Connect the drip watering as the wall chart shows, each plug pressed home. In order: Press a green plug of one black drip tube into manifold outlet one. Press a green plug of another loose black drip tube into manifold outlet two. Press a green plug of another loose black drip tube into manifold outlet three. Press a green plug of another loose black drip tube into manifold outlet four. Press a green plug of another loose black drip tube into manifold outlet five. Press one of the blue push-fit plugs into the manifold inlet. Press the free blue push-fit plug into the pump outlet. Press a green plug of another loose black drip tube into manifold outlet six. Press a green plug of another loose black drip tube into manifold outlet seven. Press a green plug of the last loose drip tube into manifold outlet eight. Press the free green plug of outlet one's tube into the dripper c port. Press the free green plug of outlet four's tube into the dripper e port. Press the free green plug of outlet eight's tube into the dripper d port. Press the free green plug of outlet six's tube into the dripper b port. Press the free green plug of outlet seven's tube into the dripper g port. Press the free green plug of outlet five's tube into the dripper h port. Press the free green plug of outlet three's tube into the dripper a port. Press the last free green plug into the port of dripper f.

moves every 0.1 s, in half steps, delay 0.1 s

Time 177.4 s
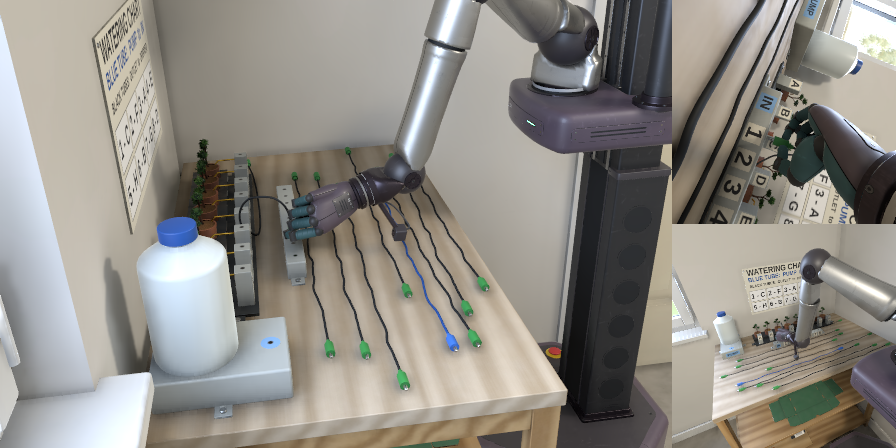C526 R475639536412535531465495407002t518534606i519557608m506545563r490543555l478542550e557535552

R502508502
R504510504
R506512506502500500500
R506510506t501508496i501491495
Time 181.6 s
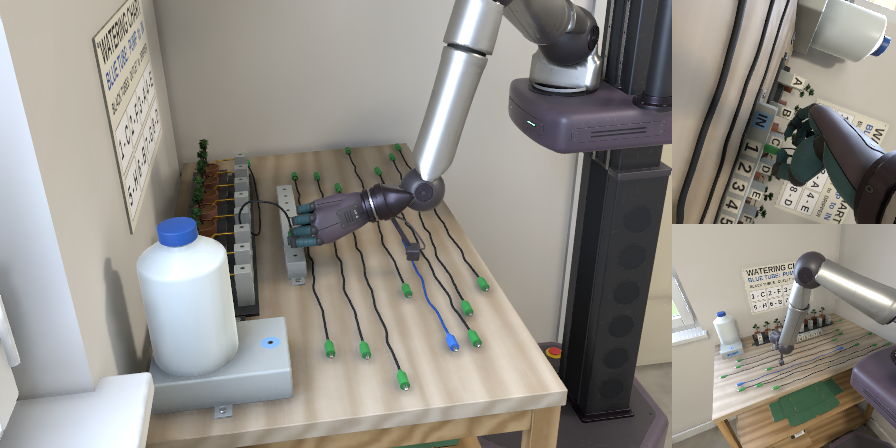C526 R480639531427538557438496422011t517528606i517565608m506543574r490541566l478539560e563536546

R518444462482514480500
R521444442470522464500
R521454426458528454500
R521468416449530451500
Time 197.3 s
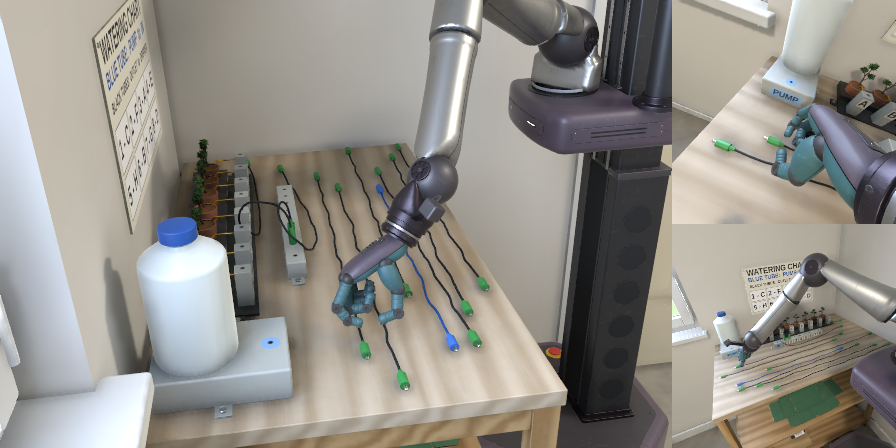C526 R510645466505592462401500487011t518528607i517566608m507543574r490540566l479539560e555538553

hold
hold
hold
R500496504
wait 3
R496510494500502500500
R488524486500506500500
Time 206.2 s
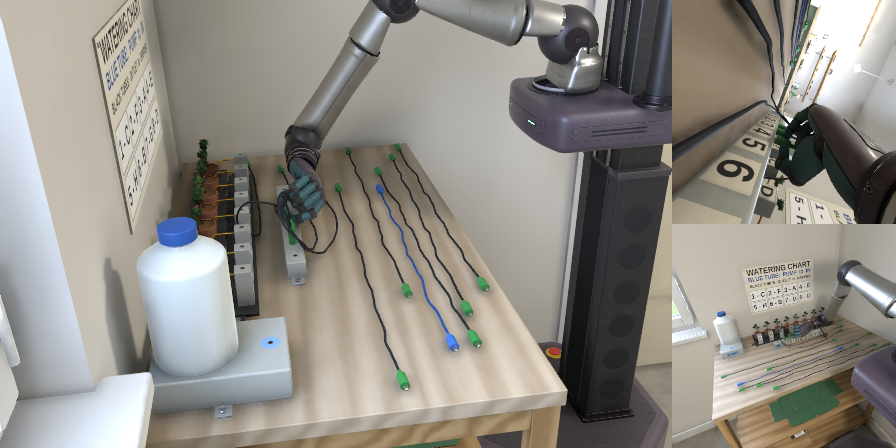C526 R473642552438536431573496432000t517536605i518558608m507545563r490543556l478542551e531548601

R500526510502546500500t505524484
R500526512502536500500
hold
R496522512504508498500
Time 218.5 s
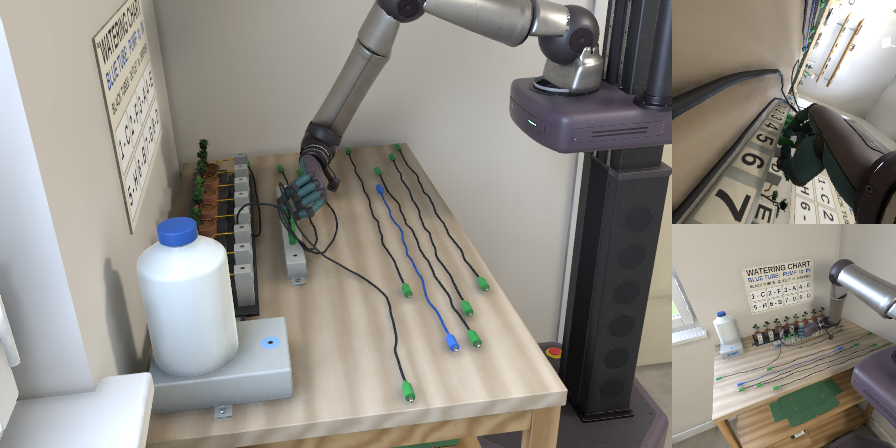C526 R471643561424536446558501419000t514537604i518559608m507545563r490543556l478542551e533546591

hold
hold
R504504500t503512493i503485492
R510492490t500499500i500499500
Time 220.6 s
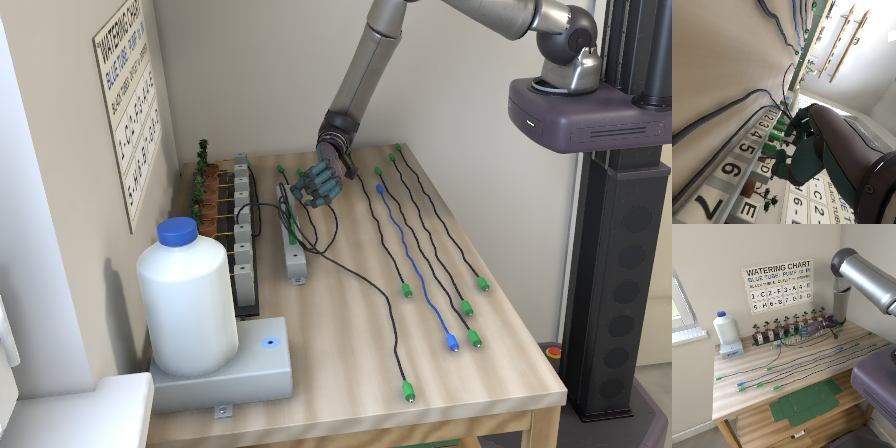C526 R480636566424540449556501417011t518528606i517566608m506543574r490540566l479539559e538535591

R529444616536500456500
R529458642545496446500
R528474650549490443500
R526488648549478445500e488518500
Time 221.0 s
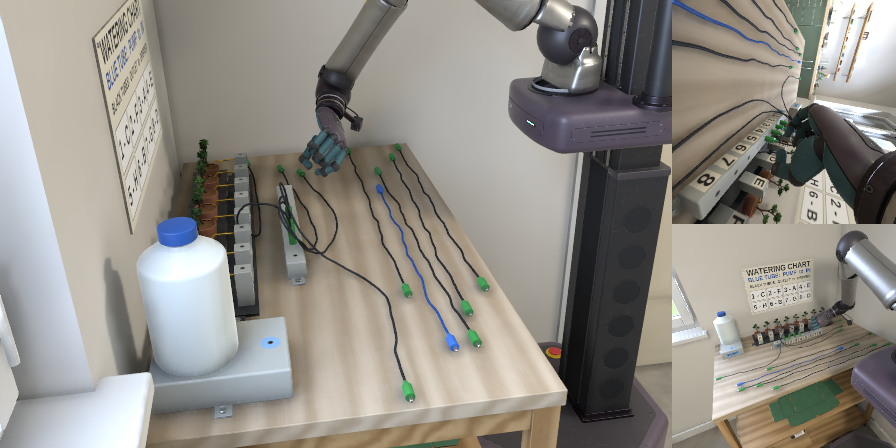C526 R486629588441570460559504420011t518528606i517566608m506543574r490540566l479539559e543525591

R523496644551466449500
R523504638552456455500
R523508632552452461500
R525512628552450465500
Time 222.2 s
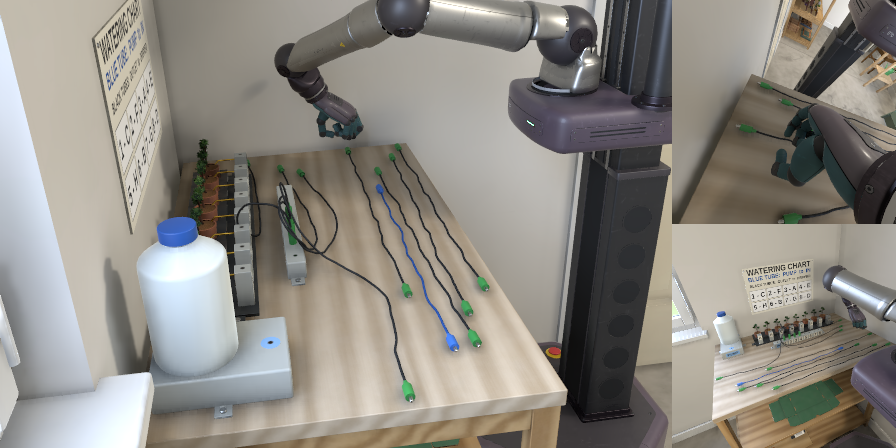C526 R500640658489595528599511502011t518528606i517566608m506543574r490540566l479539559e533555581

R515534564522478502500e498566474
R508524536e498538492
hold
R502504506
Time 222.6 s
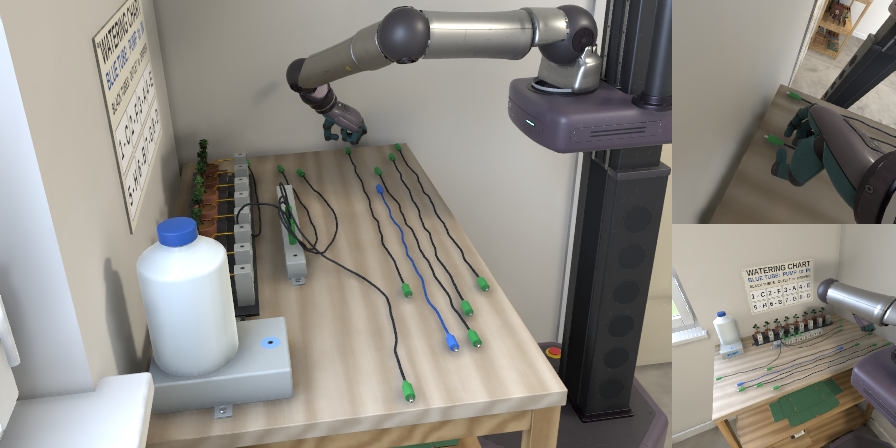C526 R501645667486592536599511512011t518528606i517566608m506543574r490540566l479539559e533563578

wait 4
R502500500
hold
hold
R508512508
R516526516502498500500
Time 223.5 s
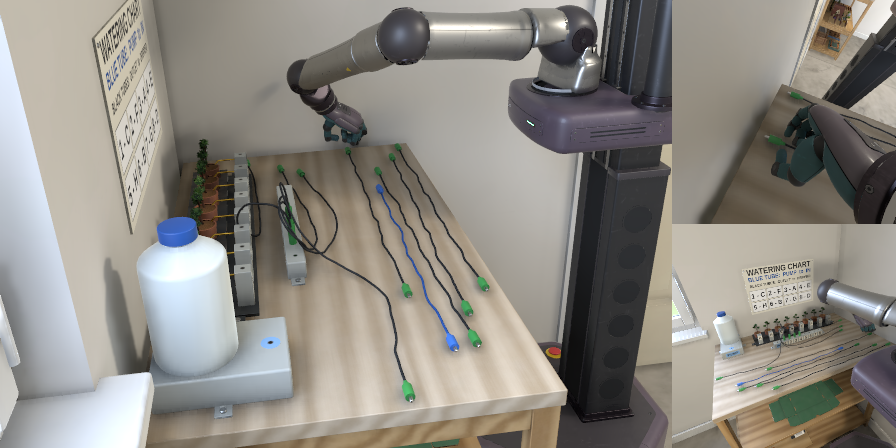C526 R502646667486592536599511512011t518528606i517566608m506543574r490540566l479539559e533564578

R520538520
R516540516500498500500t500505500i501495500
R510538510
R506532504i501495500
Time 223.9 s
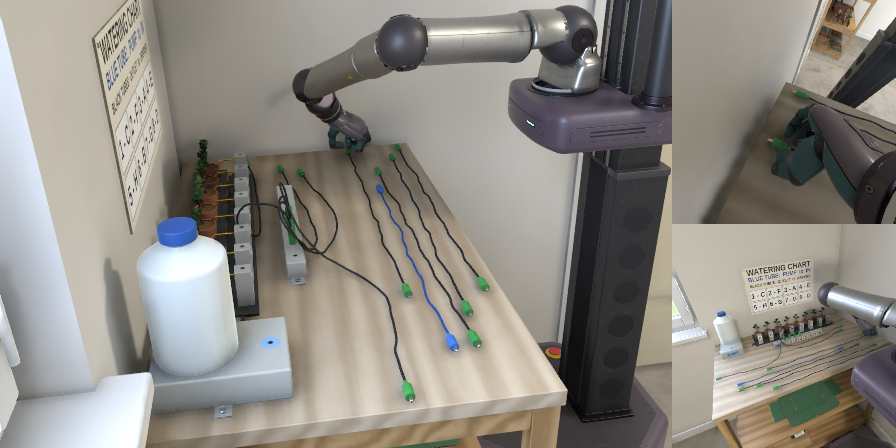C526 R504652670485592537599510513006t518531606i518562608m506543574r490540566l479539559e532567580

R502522502i501495500
R502512500i500495500
Rt500497500i500495500
R500506500t500503498i500497498
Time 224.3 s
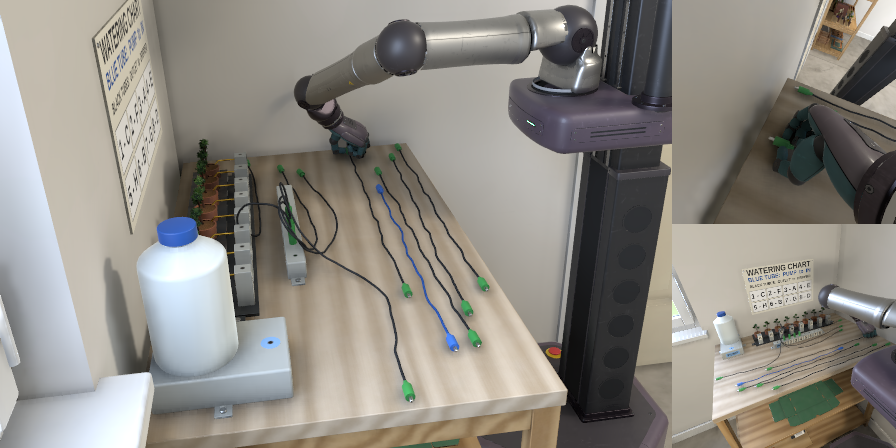C526 R505655670486592537599510514003t518532606i519557607m506543574r490540566l479539559e532569580

Rt501515492i502489493m500500498r500500497l500501498
Rt503524486i504482487m500500497l501500497
Rt503524485i504480486m500500497r500500497l501501497
Rt503525484i505478484m500500497r500500497l501501497
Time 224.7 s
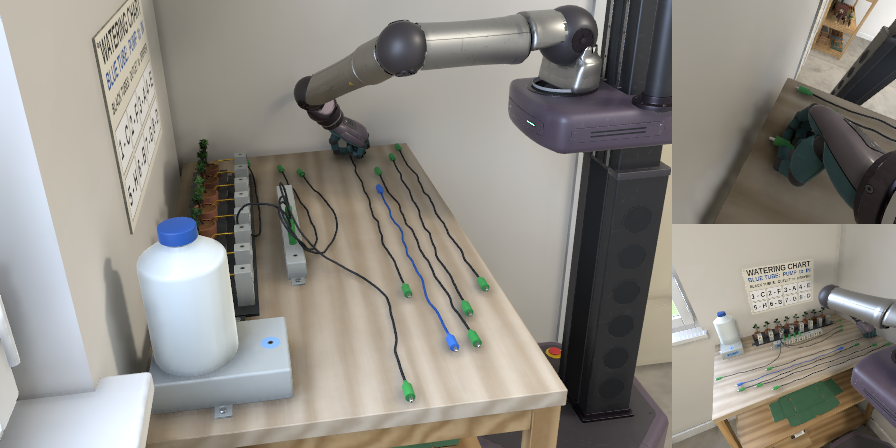C526 R504655670486592537599510514000t518535605i519557606m506543571r490540563l479539557e532569580

Rt503524485m500500497r500500497
Rm500500497r500500497l500500498
Ri505477484m500500497r500500497l500500498
hold
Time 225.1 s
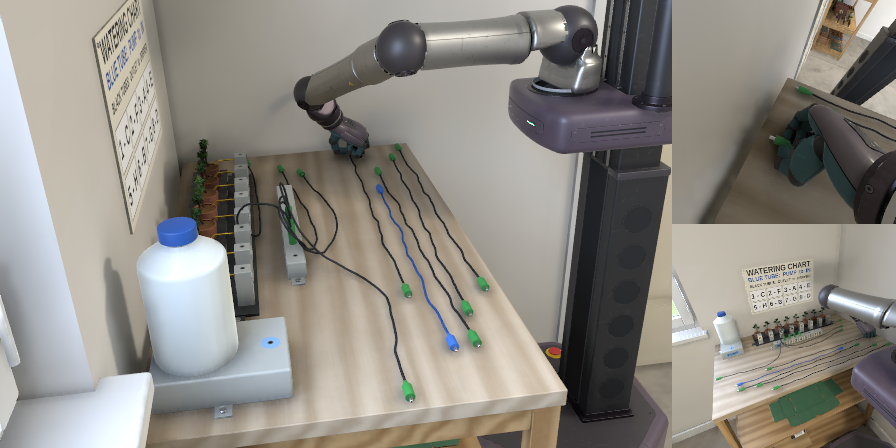C526 R504655670486592537599510514000t518535605i519557607m506543567r490540560l479540554e532569580

R500502500t503522486i505478485m500500497r500501497l500501498
R500488496t503520487i505480486m500500497l500501498
R498468488t502519488i504481487
R492440462494502500500t502517490i504483489m500501498r500501499l500501499
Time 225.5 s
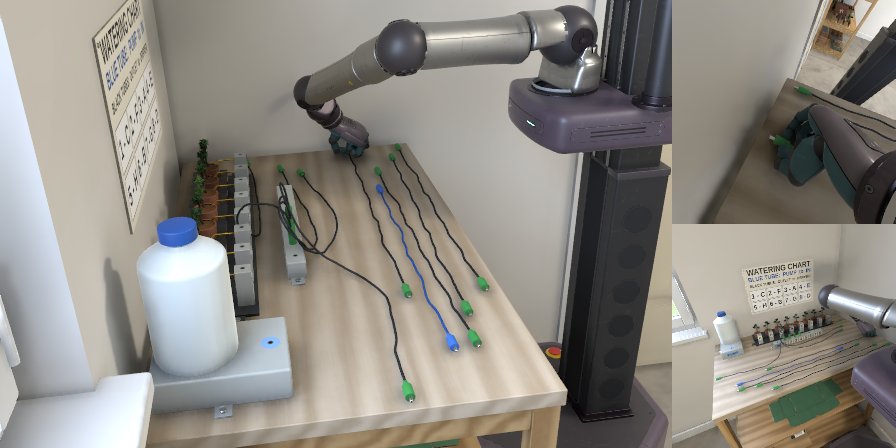C526 R504653669486592536599510514000t518535606i519557607m506543564r490541557l478541552e532568579

R485422434488506498500t502512493i503487492m500501498r500501498l500501498
R479418402474514496500t501508496i502491495
R475422380462520494500t501507497i502492496m500501499r499501499
R473432366452524494500t500509495i502490494r499502500
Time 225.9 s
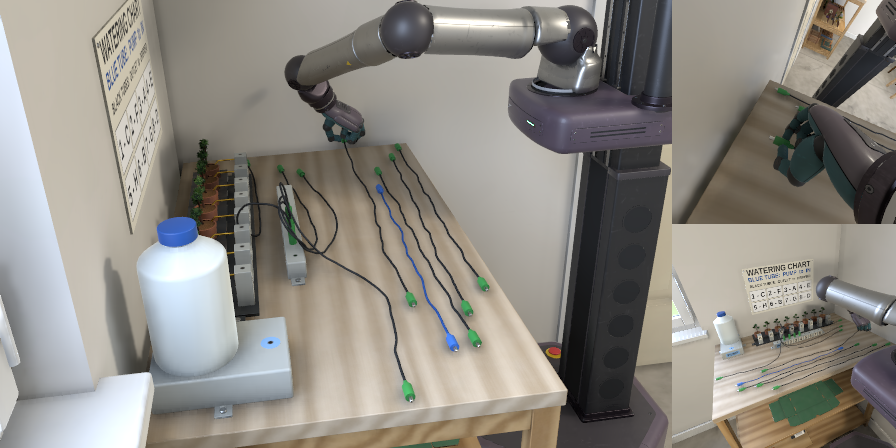C526 R501640654489596525599510505001t518534606i519557608m506544562r490542555l478542550e535557576

R471442362446526497500t501511494i502489493l500500501
R469454358442528499500t501513493i502487492r500501500
R469462356440530501500t501514492i502486491
R467470356438532505500t502516491i501485490m500500501
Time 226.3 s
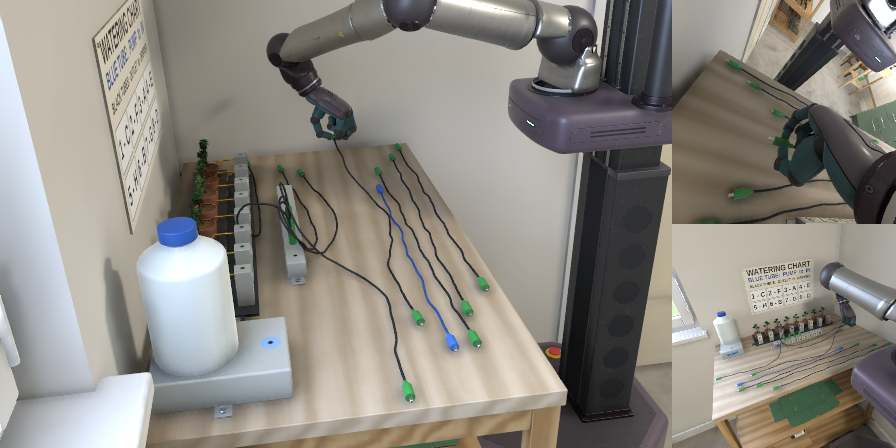C526 R495631628491599494599508486001t517535606i520557608m506545562r490544556l478542551e536546581

R465476354436534507500
R461482354436534513500
R459490354436534515500
R453498356436536521500
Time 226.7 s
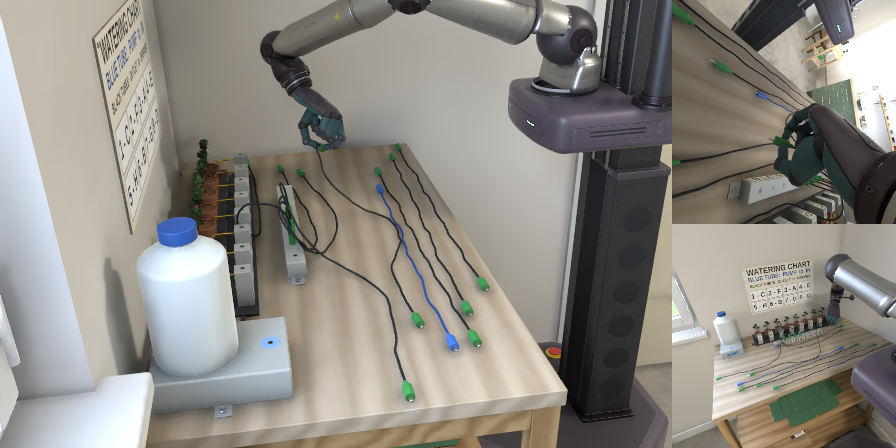C526 R487628601481590461593505465001t517535606i520557607m506545563r490544556l478542551e537541585

R447506361438536523500
R443514377444534523500
R445520397452530522500
R453522426464522518500
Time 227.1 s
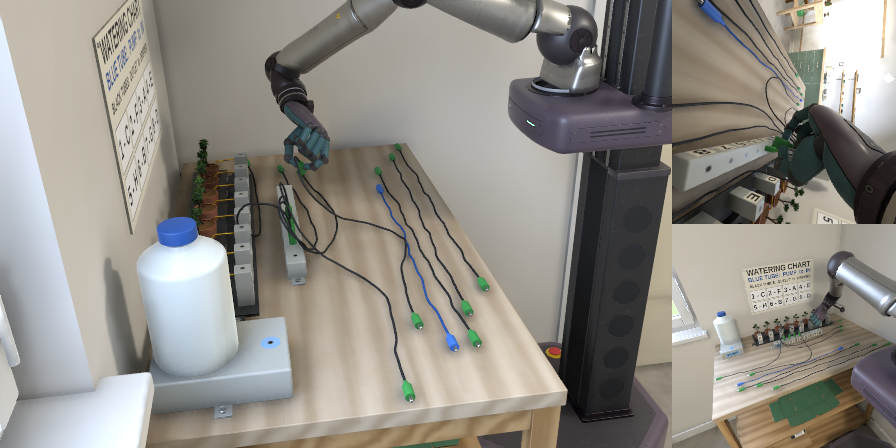C526 R476629577460569440584501446001t517535606i520557607m506545563r490544556l478542551e536541587

R462518452476516514500
R474514476486510508500
R484510488492506506500t503514493i502486492
R494504494t502509496i501491495m500500499
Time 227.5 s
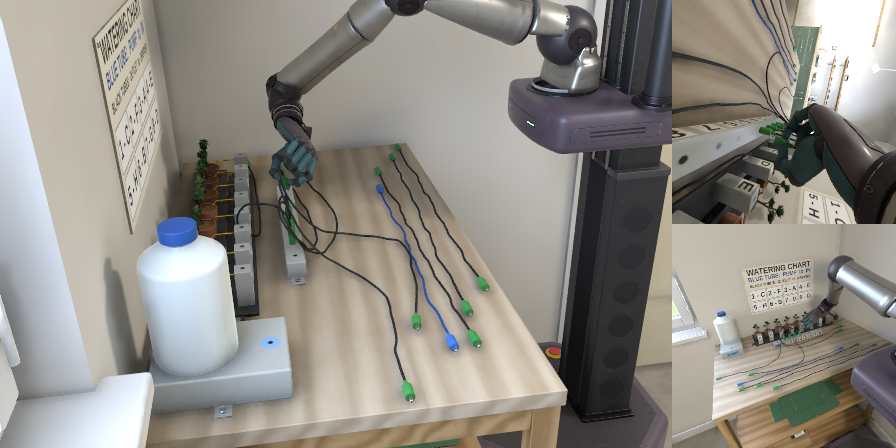C526 R470631571452560436580500440001t517535606i519557607m506545563r490544556l478542551e534544589

R498502498498502502500t502506497i501493497
hold
hold
hold
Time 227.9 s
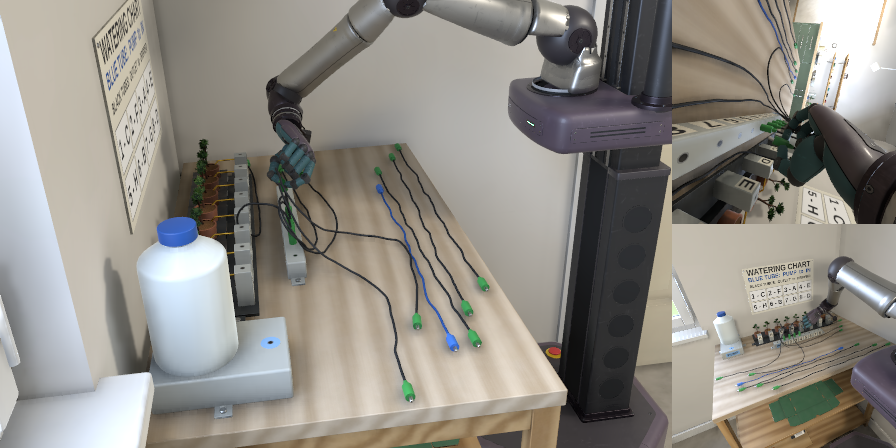C526 R470632570451559436579500439002t519534606i519557608m506545562r490544556l478542551e534544589

hold
hold
hold
hold
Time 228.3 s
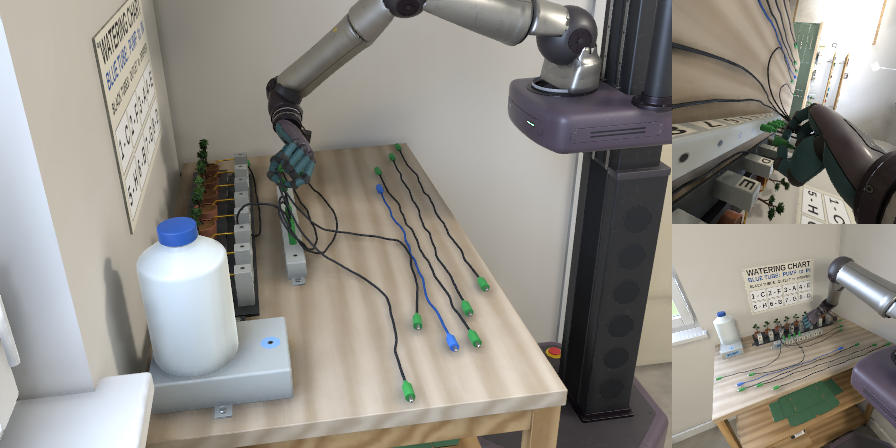C526 R470632570450559436579500439002t519534606i519557608m506545562r490544556l478542551e534544589

R502500500498500502500
R506506500490500508500
R508512500480500514500
R510518502474500520500
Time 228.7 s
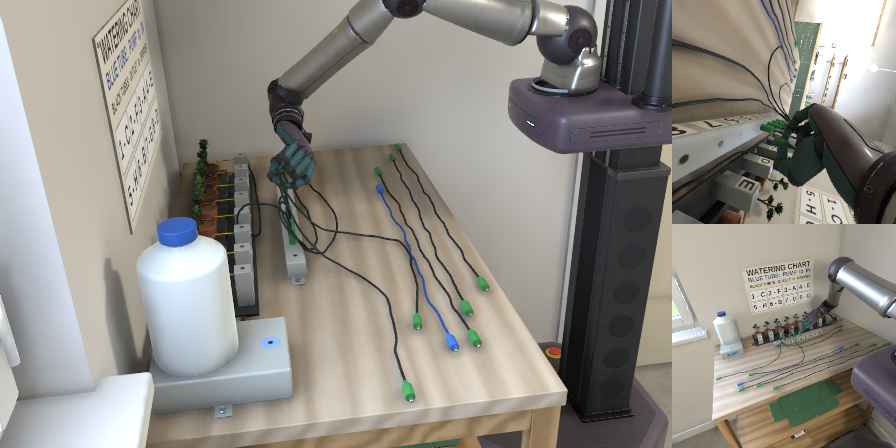C526 R470633570448554433579500439002t519534606i519557608m506545562r490544556l478542551e534545590

R510520502472500522500
R510524500474500520500
R508526500480500516500
R504522500488500510500
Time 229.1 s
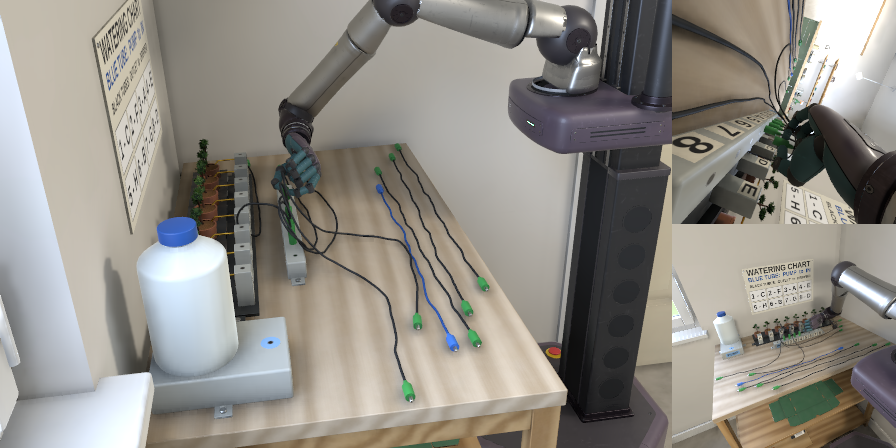C526 R471636569443536426579501439002t519534606i519557608m506545562r490544556l478542551e531551595

R502514500
R502508500
R502506500
R502506502
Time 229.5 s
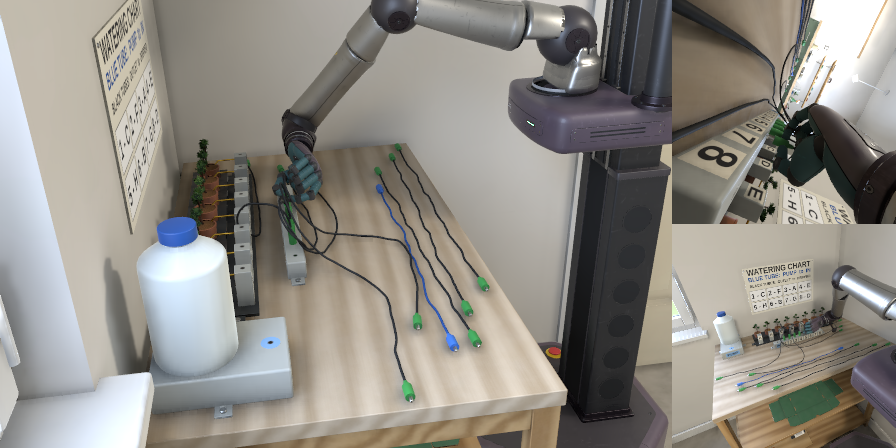C526 R471639569442533426579501439002t519534606i519557608m506545562r490544556l478542551e531553596

R502508502
R500510504
R500512506
Rt501508496i501491494m500500501
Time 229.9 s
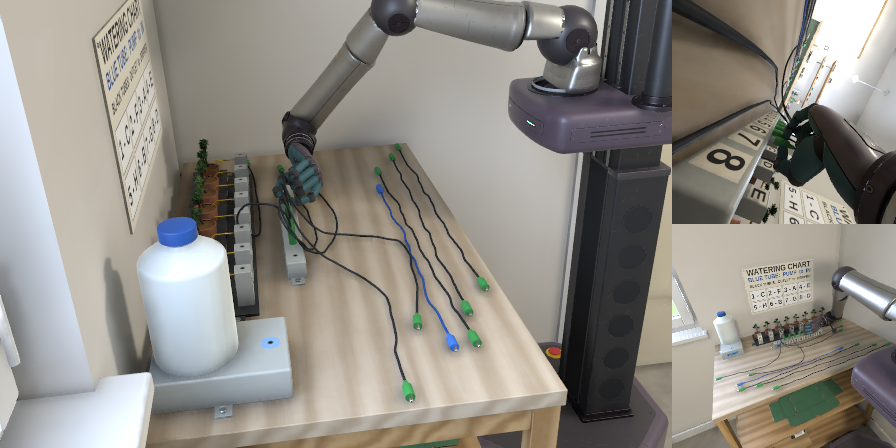C526 R471640569442533425579501439002t518534606i519557608m506545562r490544556l478542551e530554596

R500508504t501510495i501489493
Rt502511495i502488492
Rt502513494i503486492
Rt502514493i503485490
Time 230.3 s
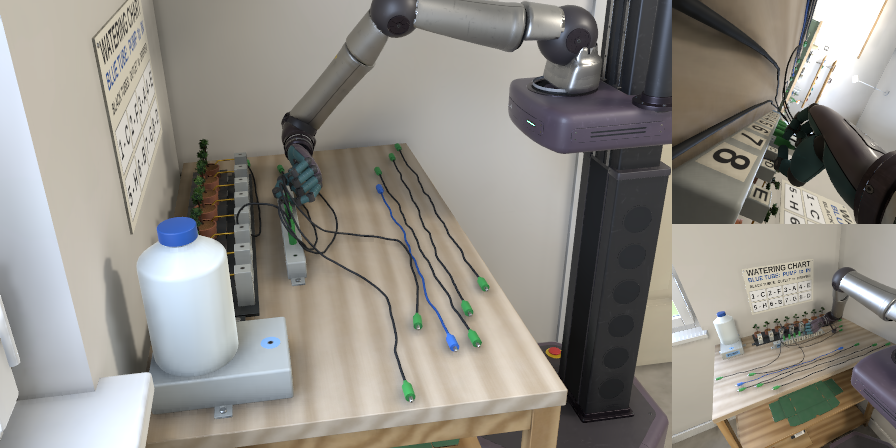C526 R471640570442533425579501439001t518535605i518557608m506545563r490544556l478542551e530555596

Rt502515493
R500508504t503518490i504482487
R498514506502504498500t504523486i505477482
R496522510504510496500t504523485i505476481
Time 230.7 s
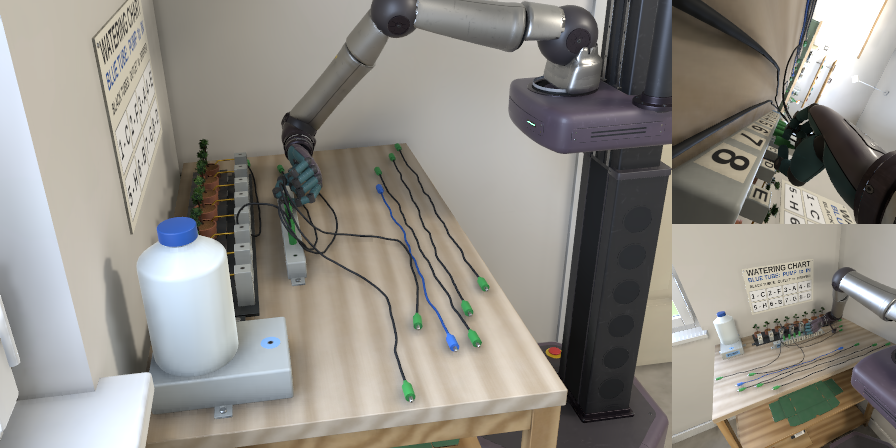C526 R471640570442533426579501439001t517535605i518558608m506545563r490544556l478542551e530555596

R496526510506518496500t504524484i506475481
R498528510506528496500t504524485
R500530512506540496500t504524484i506475481
R500524510504548498500
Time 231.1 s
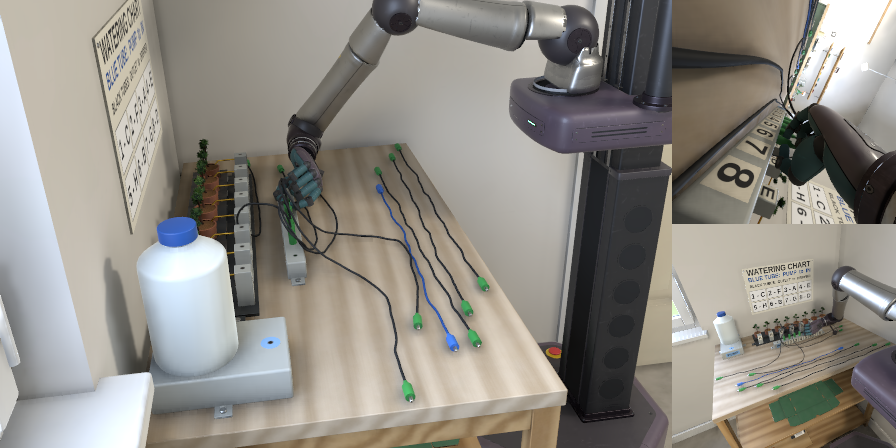C526 R470642570433536435569500428000t516537605i518559608m506545563r490544556l478542551e531552595

R500524512504536498500
R498522510502520500500
hold
hold
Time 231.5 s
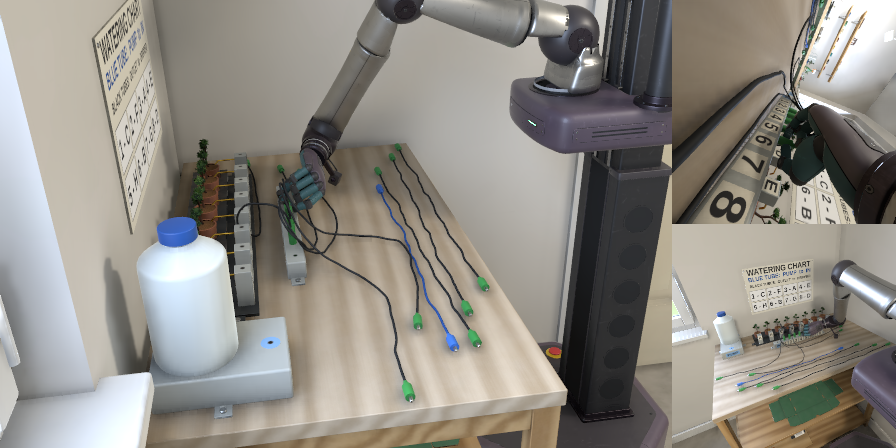C526 R470643571424536447557500418000t514538605i518560608m506545563r490544556l478542551e532548594

R498520512504502500500
hold
R498516510t505517489i504478487
R504504500t502506497i502492497
R510492490t500499500i500501500
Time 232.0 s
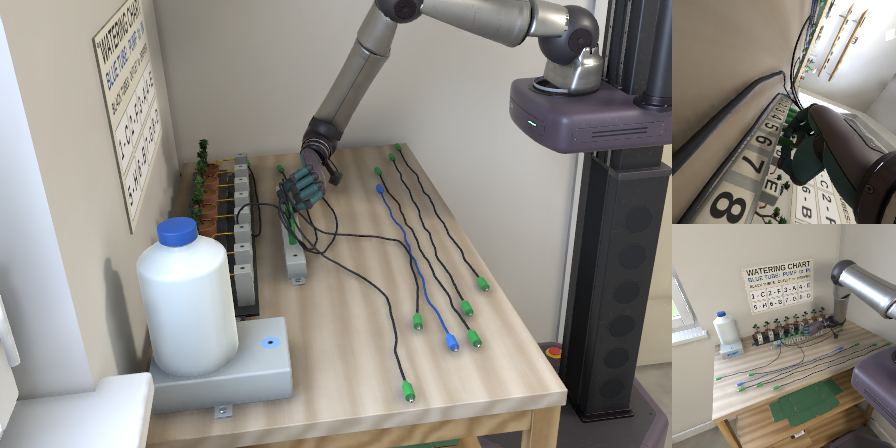C526 R470643571424537447557500418000t514537605i518560608m506545563r490544556l478542551e532547593

R510490488t500497500i499503500
Rt500496499i499505500
R510492494t501494501i499506500m500499505r500498504l501498503
R512494500t502493502m500500506r500499504l501497505
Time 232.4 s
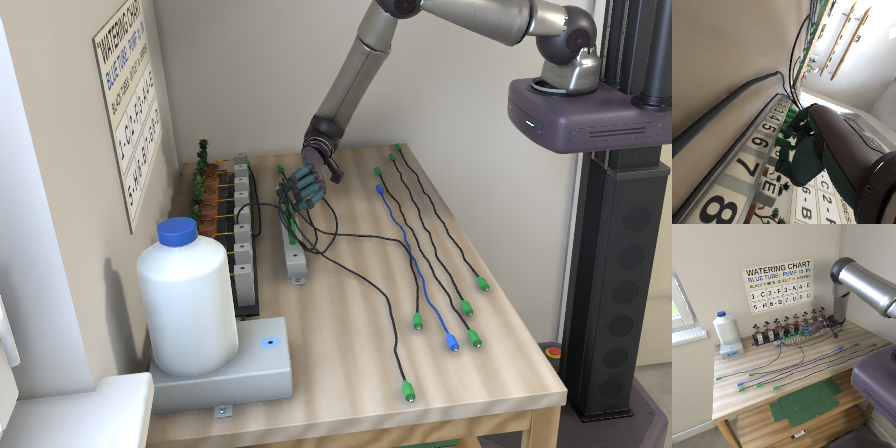C526 R471642570423538448556501417008t515531606i518564608m506545564r490543556l478542551e533545592

R518494508t503495501i500502500m500500506r500498506l500499503
R524494516m500500506r500499503l501499505
R530488524t501500499m500499505r500500502
R532482524t500502499m500499504r500500502l501499504
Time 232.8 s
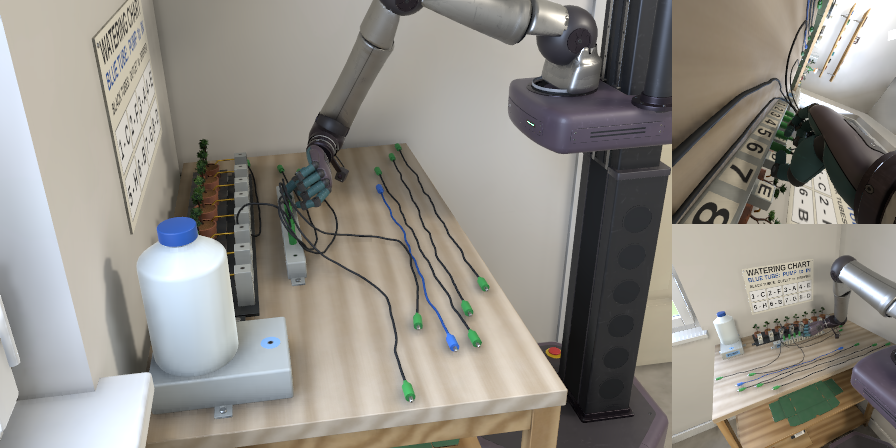C526 R475641571423537448556501417014t518526607i518566608m506544572r490541562l479539557e534543592

R524484516r500500502
R512490508r500500502
Rr500500502l500500501
Ri500499500
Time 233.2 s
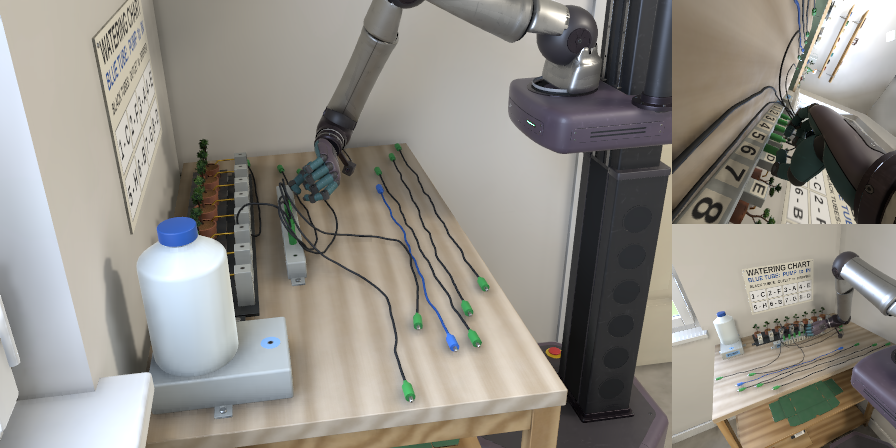C526 R477639573423537448556501417011t518528606i518566608m506543574r490541565l479539560e535541593

Rr500499501
R504496502r500499501
R510478508502498496500
R520456514506492490500
R532446524518480478500
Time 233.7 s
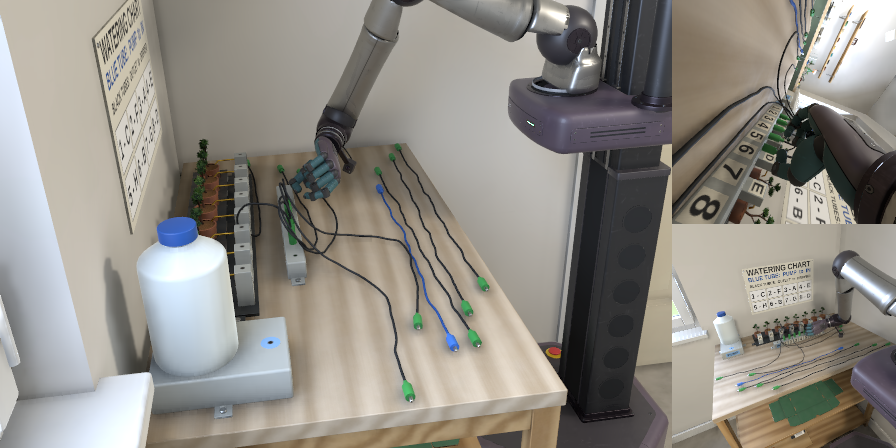C526 R479636574425540447558501418011t518528606i518565608m506543574r490540566l479539560e536538593

R540448532530468466500
R544460538540460458500
R544472538546458456500e518486456
R546484538550456457500
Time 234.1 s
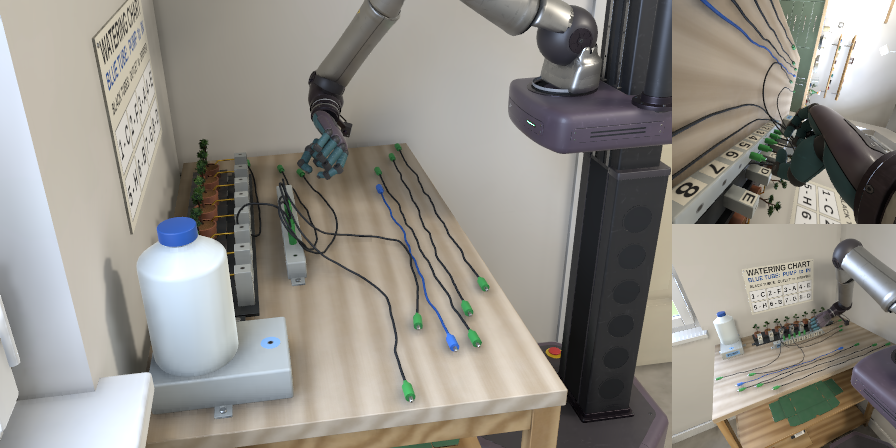C526 R487629580449565445574501433011t518528606i518565608m506543574r490540566l479539560e541531588

R546492536552456461500
R548498536554456465500
R548504538556458469500
R548510538558458473500
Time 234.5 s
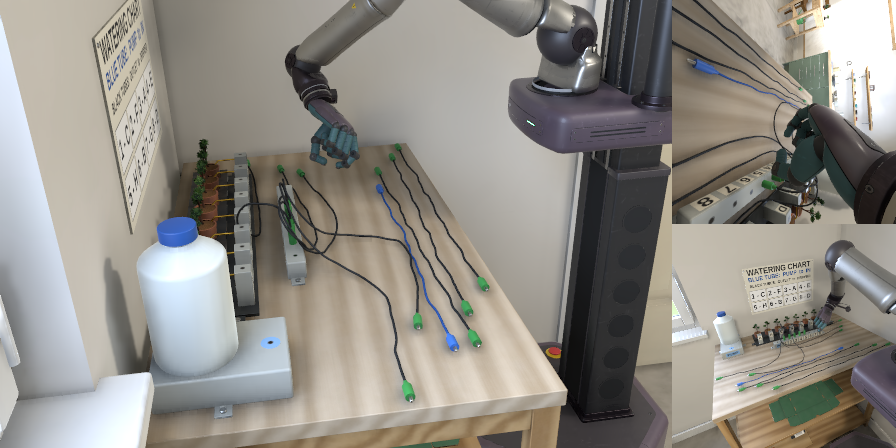C526 R496630586479589460589501455011t518528606i518565608m506543574r490540566l479539560e543532578

R548514538560456475500
R548518536562456479500
R550524537564456483500
R550530537564456489500
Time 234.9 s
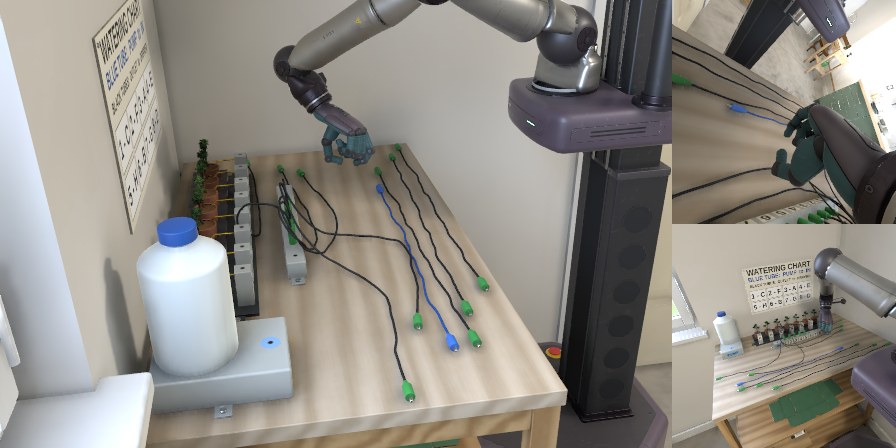C526 R506633594498600492598500480011t518528606i518565608m506543574r490540566l479539560e546537565

R552536537562458493500
R550542535558460497500
R546546534552464499500
R538546530540472502500
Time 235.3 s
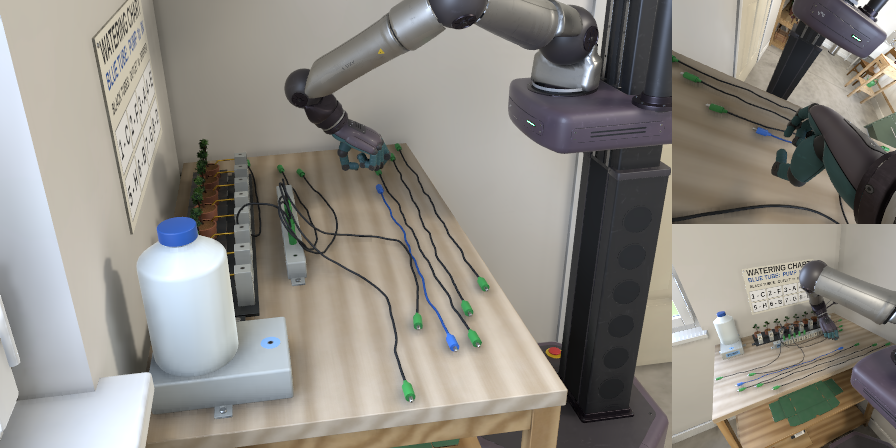C526 R514640601499596527600500504011t518528606i518565608m506543574r490540566l479539560e554545549

R530540524526482502500
R518526516
R510512510506496500500
hold
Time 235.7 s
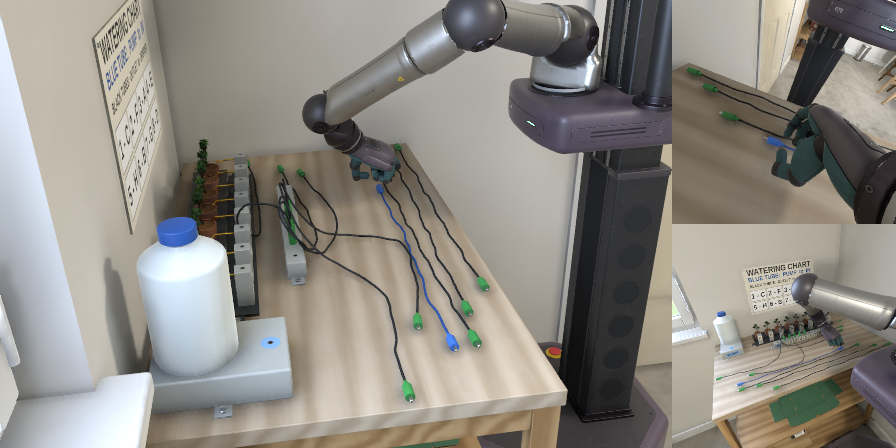C526 R518645605495592538599500512011t518528606i518565608m506543574r490540566l479539560e557551544

hold
hold
R510512510
R518524518
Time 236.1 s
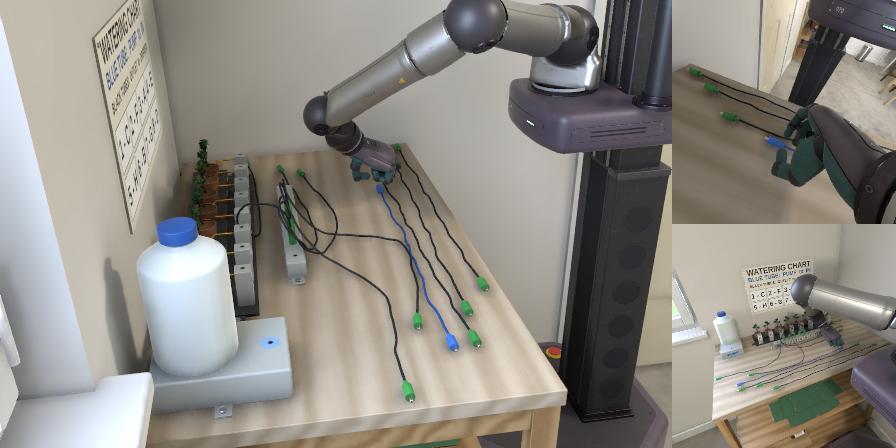C526 R518646605495592538599500513011t518528606i518565608m506543574r490540566l479539560e558551543

R520536520
R516540518t500505500i500495500
R510538510
R506532506i501495500
